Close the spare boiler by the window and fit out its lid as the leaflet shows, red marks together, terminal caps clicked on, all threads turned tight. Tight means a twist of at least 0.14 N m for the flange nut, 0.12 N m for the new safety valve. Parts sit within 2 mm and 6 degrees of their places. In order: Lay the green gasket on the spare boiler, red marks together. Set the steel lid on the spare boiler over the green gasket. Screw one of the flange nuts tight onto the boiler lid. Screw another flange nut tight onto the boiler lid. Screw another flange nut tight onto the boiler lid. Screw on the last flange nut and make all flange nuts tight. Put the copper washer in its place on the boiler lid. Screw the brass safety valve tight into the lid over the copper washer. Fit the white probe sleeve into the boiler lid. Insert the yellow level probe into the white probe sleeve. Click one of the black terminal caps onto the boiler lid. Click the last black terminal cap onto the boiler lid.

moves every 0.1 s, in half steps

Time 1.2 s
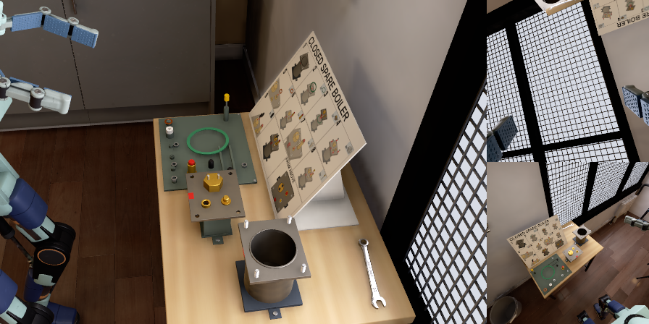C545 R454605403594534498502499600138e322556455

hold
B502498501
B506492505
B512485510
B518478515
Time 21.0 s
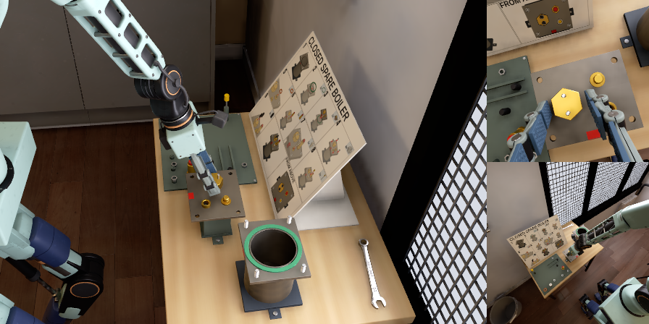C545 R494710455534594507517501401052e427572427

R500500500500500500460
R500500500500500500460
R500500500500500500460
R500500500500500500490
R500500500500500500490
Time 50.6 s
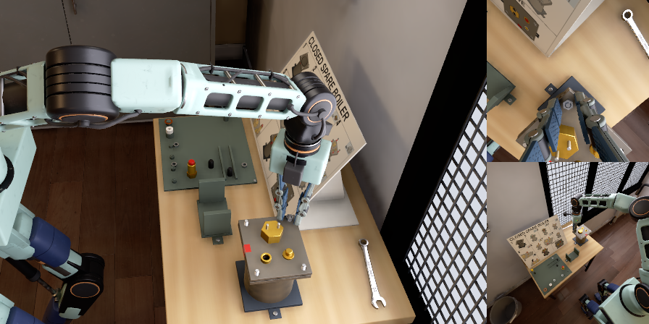C545 R536698422501600501597499475022e455607392

R502500501500392500500
R500502500499392502500e503522482
R499500502500392500500
R500502500500394500500
R500500500500392500500e502522484
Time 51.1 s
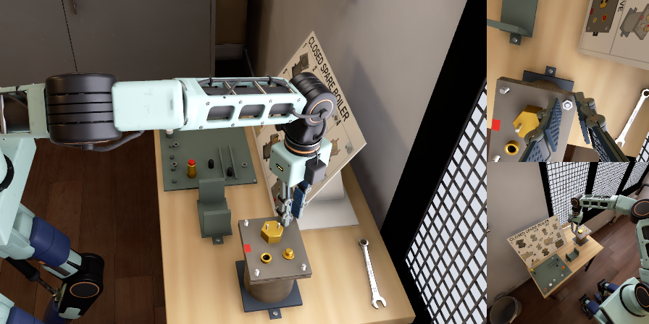C545 R536697422501600501572498569022e456612388

R500502500499392502500
R500502500500392500500
R500502500500420500500
R500500500500462500500
hold
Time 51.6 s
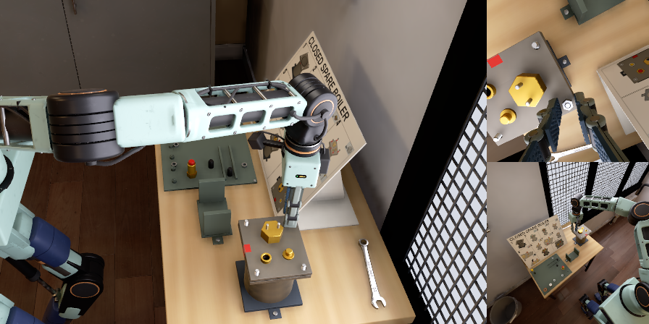C545 R536698422501600501503499600023e457616385

hold
R500500500500500500478
Re501506496
hold
hold
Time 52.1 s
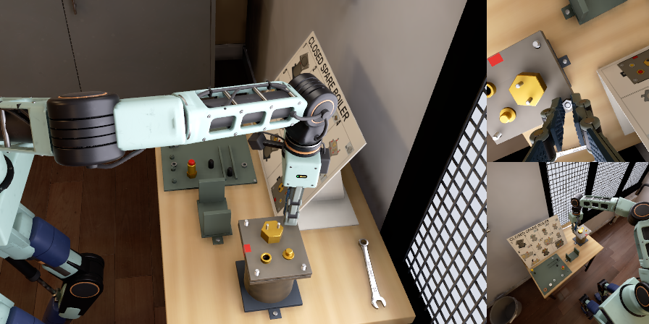C545 R536698422501600501503499600013e457617385

hold
hold
R499502502500508500500
R499502502500544500500
R498502501500584500500
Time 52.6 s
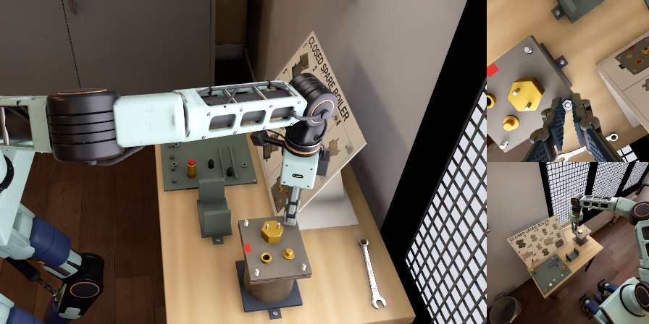C545 R536698422501600501517499599012e457616385

R498502501500604500500e497482512
R498502501500606500500
R498502501500606500500
R498502501500606500500e498484514
R498502501500608500500
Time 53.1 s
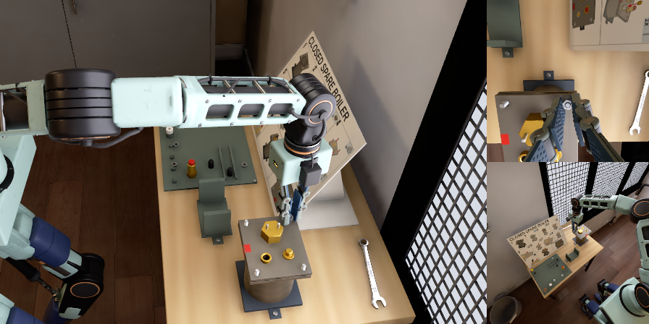C545 R536698422501600501595498531012e456611389

R499502502500608500500
R499502502500608500500
R499502502500608500500e499484518
R499502502500608500500
R499502502500608500500
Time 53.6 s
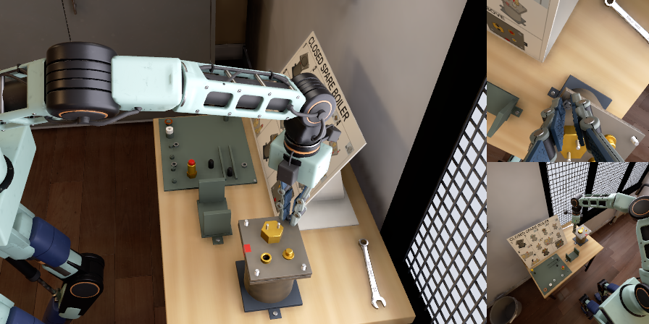C545 R536698422501600501583500444012e455606394

R500502500500606500500
R500502500501606498500e497484518
R500500500501608498500
R500500500501608498500
R500500500500608500500
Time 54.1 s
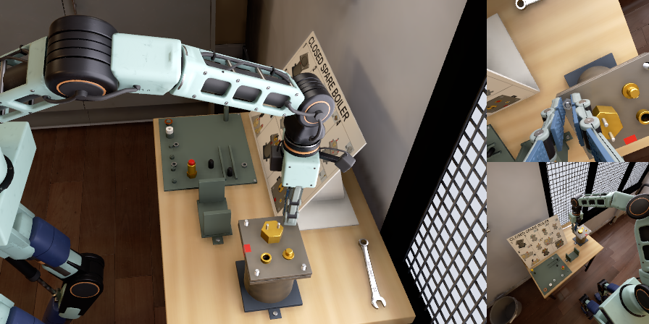C545 R536698423501600501487501401012e455601400

R500500500500608500500e500490523
R500500500500606500500
R500500500501606498500
R500500500501608498500
R500500500500606500500
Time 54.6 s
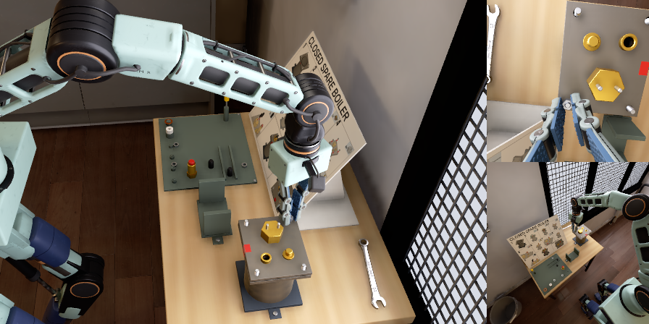C545 R536699423501600501414502449012e454598408

R500500500500606500500e500492523
R500500500500604500500
R500500500500608500500
R500500500500600500500
R500498500498564499500
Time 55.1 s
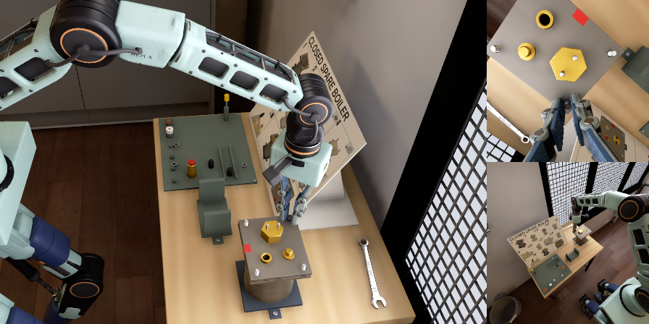C545 R536699423501600502413500549012e455596415

hold
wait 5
R498496499
hold
hold
R498496499500500500510
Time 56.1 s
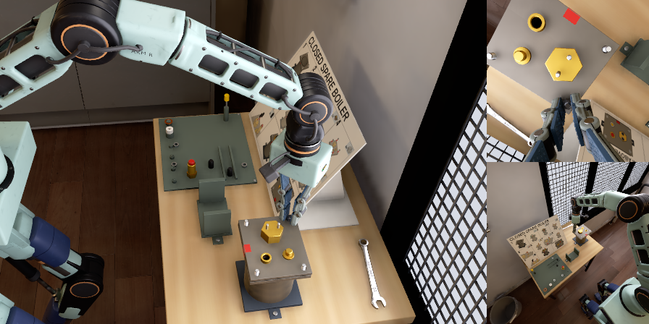C545 R536699423501600501415500552012e454596416

hold
hold
hold
R502502501500476500500e500504485
R500500500500434500500
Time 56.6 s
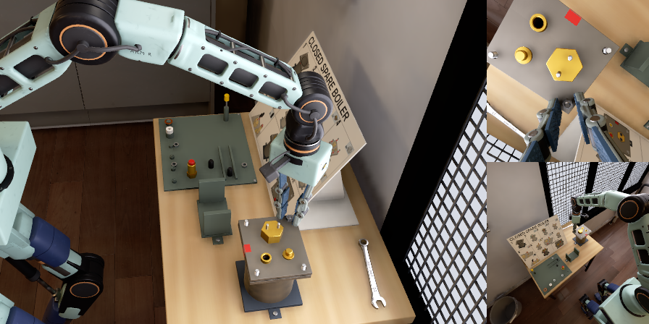C545 R536699423501600501411500546022e454596415

R501500498500404500500
R500500500500394500500
R500500500499392502500
R498500499499392502500
R500500500499392502500e500512469
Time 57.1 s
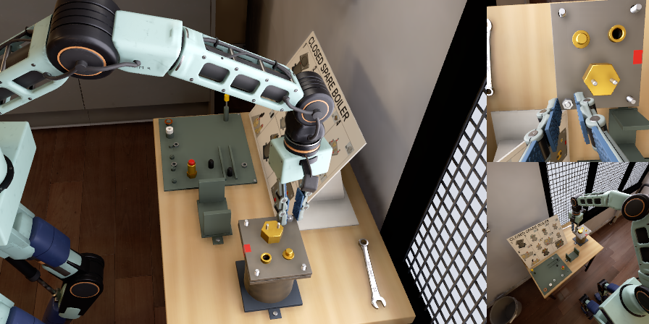C545 R536698423501600501411501454022e454597408

R500500500500392500500
R501500498500394500500
R500500500499394502500
R499502502499394502500e503518472
R500502500499394502500
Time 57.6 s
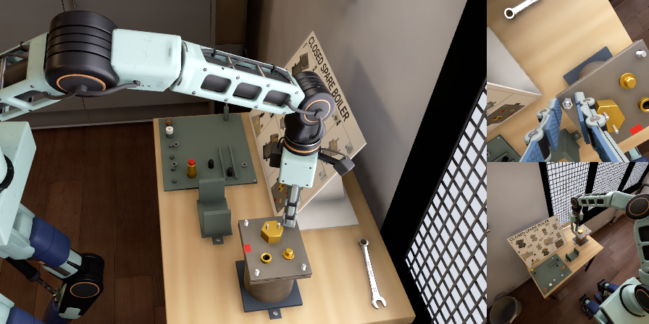C545 R536698422501600501482501402022e455601401

R498500499500394500500
R499500502500392500500
R500500500499392502500
R502500499499394502500e505524474
R500502500500394500500
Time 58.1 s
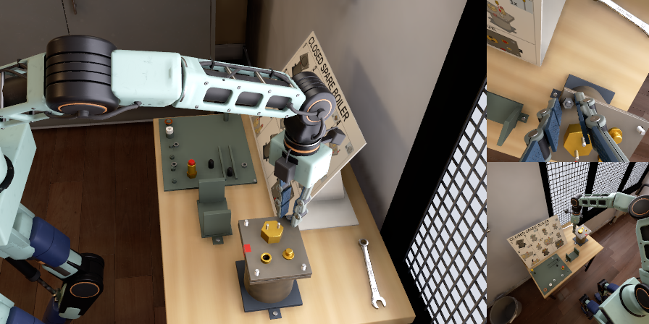C545 R536698422501600501580500440022e455605394

R500502500500392500500
R499500502499392502500
R500500500499396502500e503522480
R500502500500394500500
R500500500500394500500
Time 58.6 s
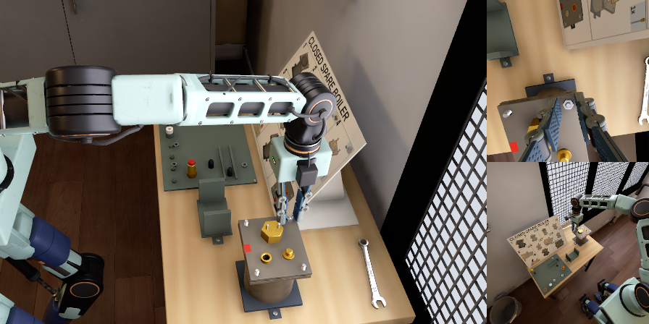C545 R536698422501600501594498535022e456610389

R500500500499394502500
R500502500500392500500e505524483
R500504500500392500500
R500502500500394500500
R499500502499418502500
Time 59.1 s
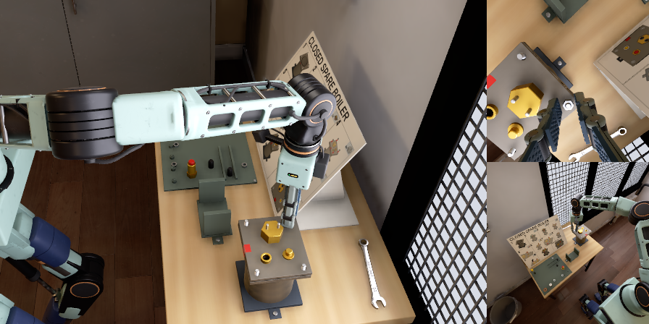C545 R536698422501600501521499598022e456615385

R500500500500460500500
R500500500500490500500
R500500500500500500500
hold
R500502500500500500478
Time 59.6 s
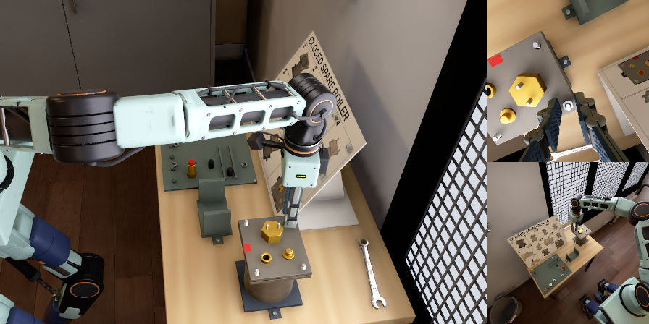C545 R536698422501600501503499600022e457616385

R500500500500500500500
hold
hold
hold
hold
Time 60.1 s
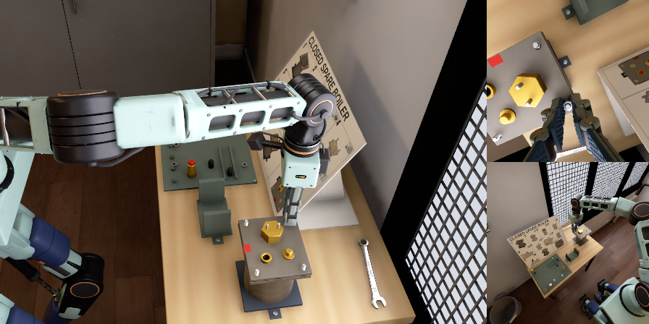C545 R536698422501600501503499600012e457616385

R500500500500524500500e501504498
R500500500500566500500
R500500500500596500500
R500500500501606498500
R500500500501608498500e497480512
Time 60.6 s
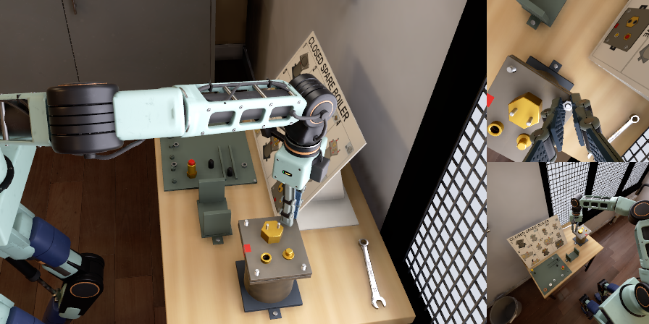C545 R536698422501600501560498580012e456613387

R500500500500608500500
R500500500500608500500
R500500500500608500500
R500500500500606500500e500484516
R500500500500606500500
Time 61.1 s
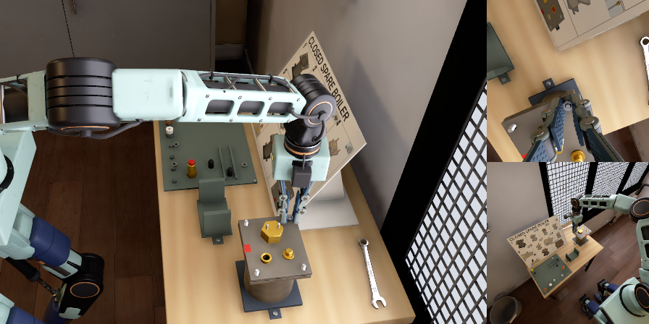C545 R536698422501600502600499491012e456608391

R500500500500608500500
R500500500498608499500e499484520
R500500500498608499500
R500500500500606500500
R498500499500608500500
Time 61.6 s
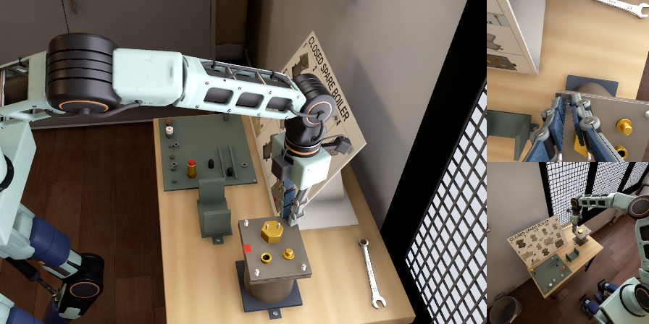C545 R536699422501600501554500416012e455604397

R498500499500608500500
R498498499500606500500e497486520
R500498500500606500500
R499498502501608498500
R499498502501608498500
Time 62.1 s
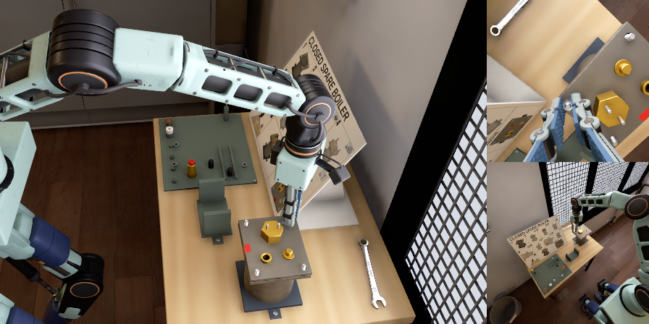C545 R536699422501600501449502414012e455600404

R499498502500606500500e498490522
R499498502500608500500
R499498502500608500500
R499498502500606500500
R499498502500604500500
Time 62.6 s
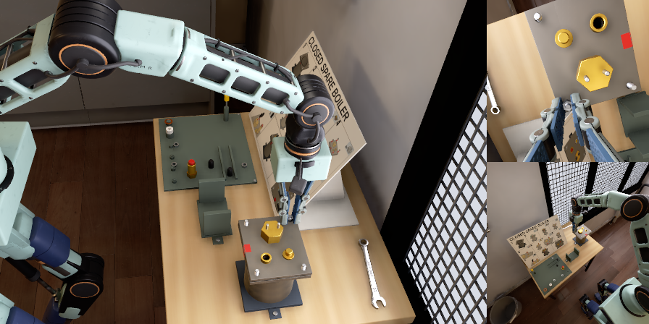C545 R536699422501600501400501497012e455597411

R501498502501606498500e498492524
R501496502499584498500
R501496502500540500500
R501496502500510500500
hold
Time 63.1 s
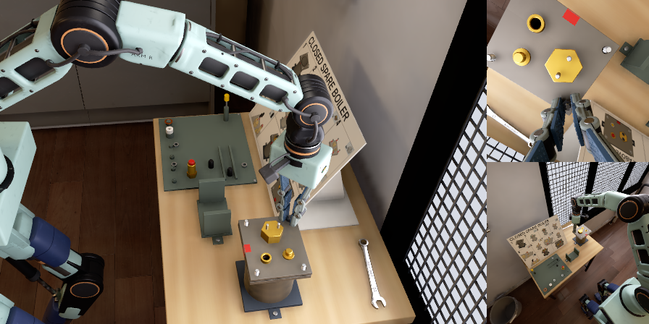C545 R536699422500600501415500553012e455596415

hold
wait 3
R501496502501498498510
hold
hold
hold
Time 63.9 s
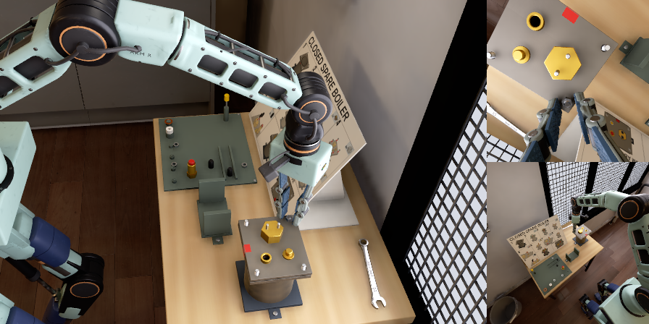C545 R536699423501600501415500552023e454596415

R501502498500476500500
R498500499499436502500
R498500499499410502500
R501500498500402500500e500508471
R501498498500400500500
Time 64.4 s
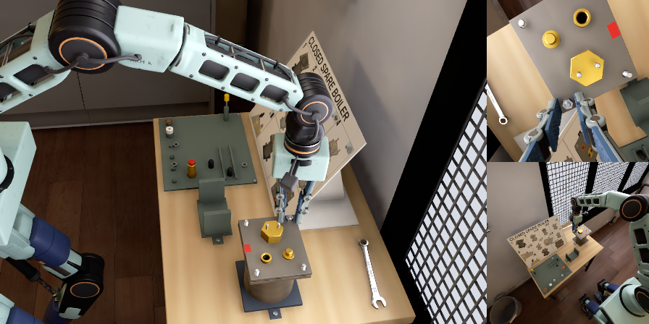C545 R536699423501600501400501496022e454597411

R500498500500398500500
R499500502500398500500
R500502500499400502500e504512472
R501502498499400502500
R500500500500400500500
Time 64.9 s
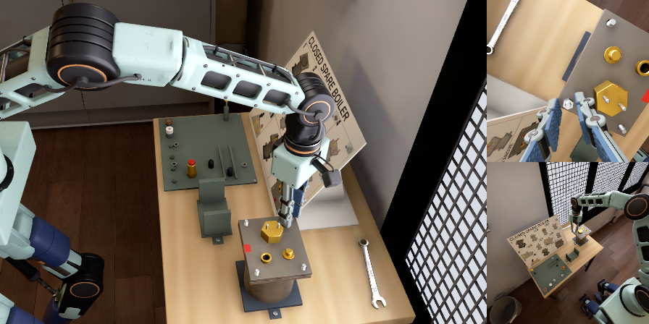C545 R536698422501600501445501416023e455599404

R499500502500398500500
R500500500500400500500e503516474
R500502500499398502500
R501502498499400502500
R500500500500398500500
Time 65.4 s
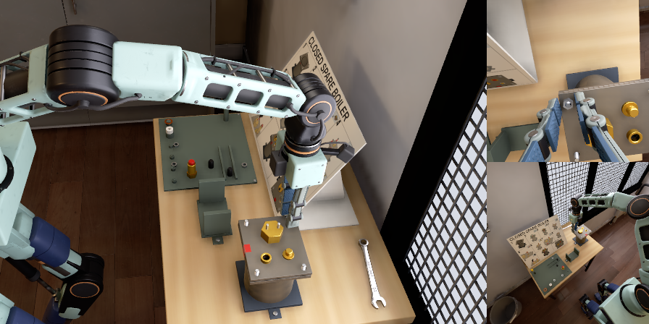C545 R536698423501600501537501407022e455603398

R500500500500400500500e501516475
R500500500500400500500
R500500500500400500500
R498502499499398502500
R500502500499400502500e503522482
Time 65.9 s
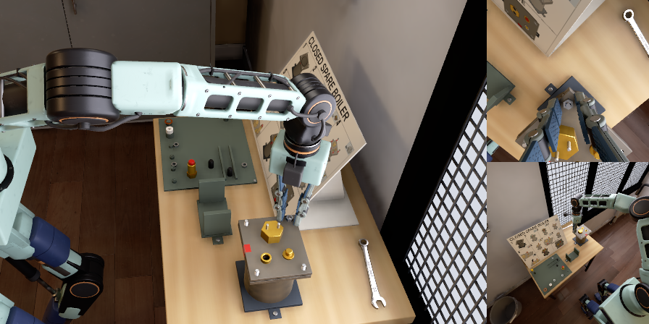C545 R536698422501600501597499476022e456607392

R502502501500398500500
R500502500500398500500
R500502500500422500500e502516486
R500502500500462500500
hold
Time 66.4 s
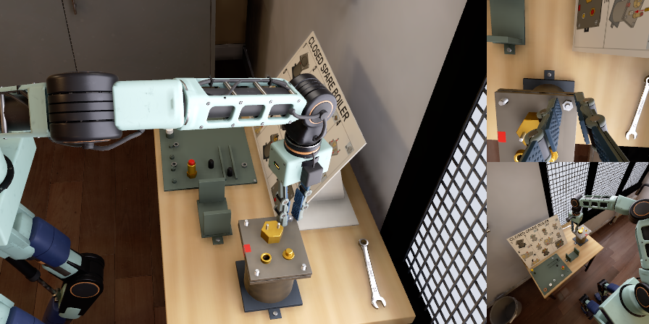C545 R536698422501600501588499547022e456612388

R500502500500500500500
hold
hold
R500502500500500500478
hold
hold
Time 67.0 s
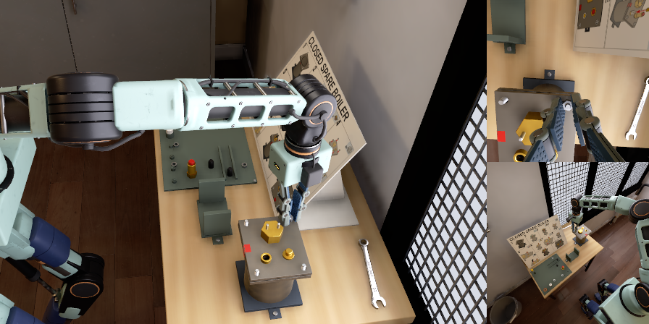C545 R536699422501600501588499548013e456612388

R500500500
hold
hold
R500500500500522500500
R500500500500562500500
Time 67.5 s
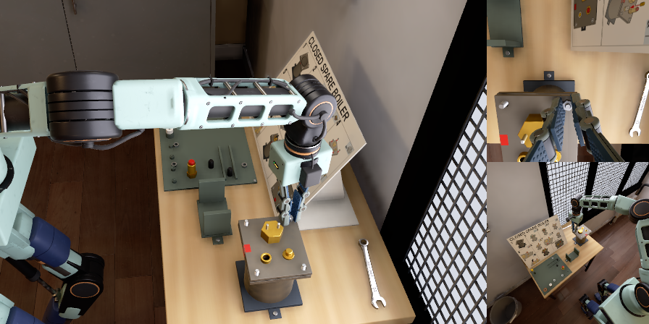C545 R536699422501600501593499536012e456611389

R500500500500592500500
R500500500500600500500e498484514
R500500500498602499500
R500500500498602499500
R501500498500602500500e498486516
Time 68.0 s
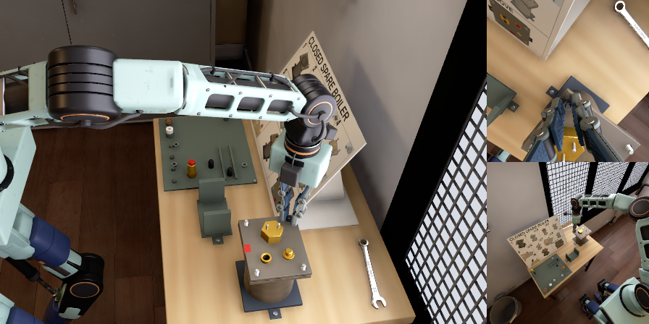C545 R536699422501600501584500446012e456606394

R500500500500602500500
R500500500501602498500
R500500500499600498500
R500500500500600500500e499488520
R500500500500602500500
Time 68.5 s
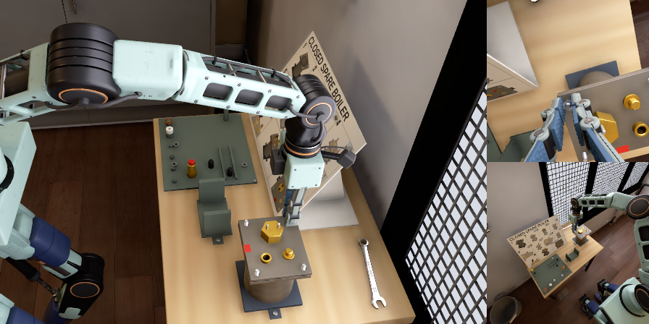C545 R536699422501600501505501400012e455602399

R500498500500600500500
R500498500500602500500
R500498500498602499500e498488522
R500498500498602499500
R500498500501602498500
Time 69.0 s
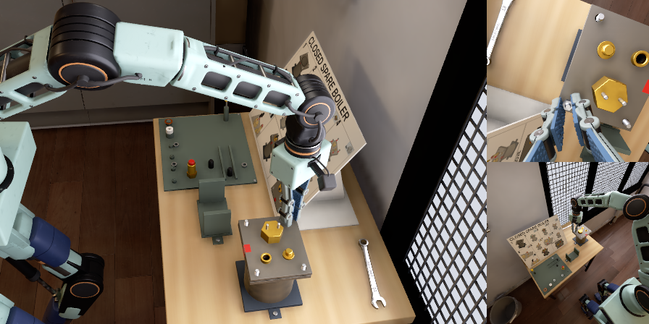C545 R536699422501600501421501438012e455599405

R500498500501602498500
R502498501500600500500
R501498502500600500500e500492523
R501498502499602498500
R501498502498602499500
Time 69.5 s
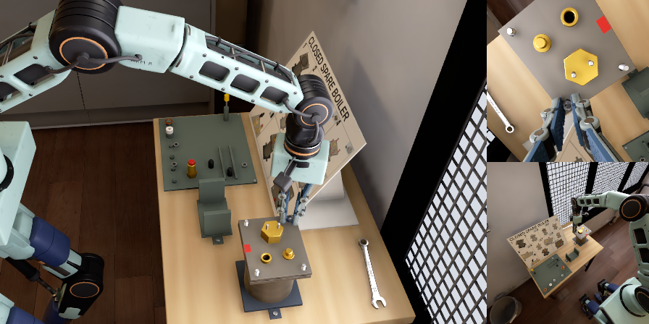C545 R536699423501600501402500519012e455597412

R502498501500578500500
R502498501501536498500
hold
hold
R502498501500500500511
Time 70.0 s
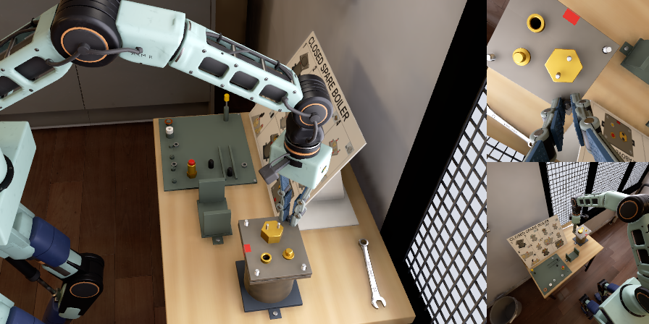C545 R536700423501600501415500552012e455596415

hold
hold
hold
R500500500500496500500
R500500500500484500500
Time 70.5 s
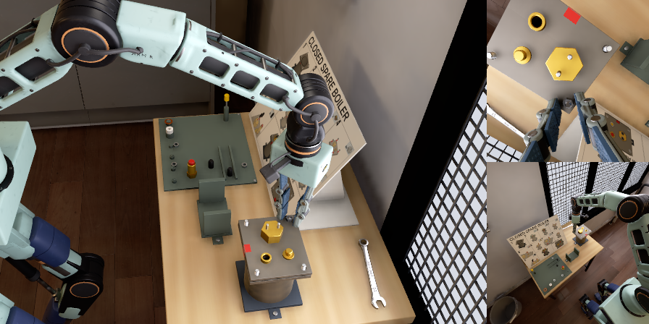C545 R536699423501600501414500550023e455596415

R500500500500470500500
R498500499500464500500e498502485
R500498500500464500500
R500498500500464500500
R500498500500462500500
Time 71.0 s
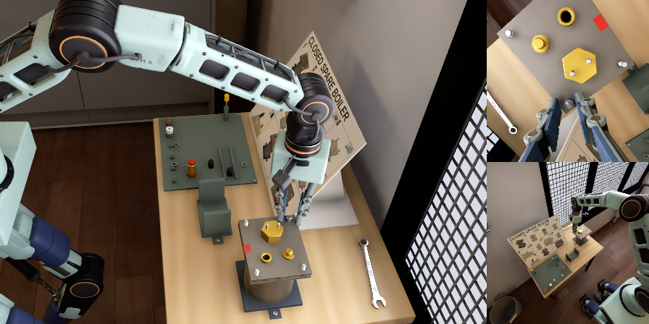C545 R536699423501600501402501519023e455597412

R500500500500462500500
R500500500500464500500
R500498500500464500500
R500498500500464500500
R500500500500464500500
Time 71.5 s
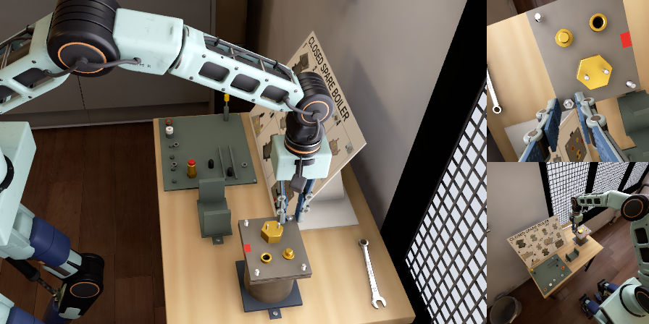C545 R536698423501600501401501485023e454597410

R500500500500464500500
R498498499500464500500
R498498499500464500500e500504485
R500500500499464502500
R500500500499464502500
